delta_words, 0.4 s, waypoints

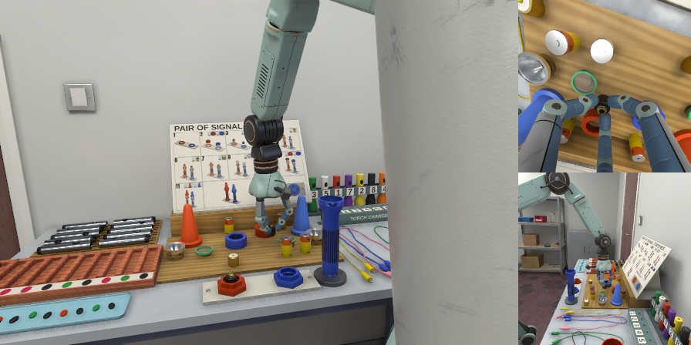R 21 291 755, 5 100 8, -100 5 5, 18, tips 0 -18 146, 11 7 146, -17 10 146. Base. Camera 351, -1 19 98, 100 3 0

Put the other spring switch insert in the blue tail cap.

R left 22 down 17 near 33 ccw 1 close 15t500505498i495497497m506496497 B500500500
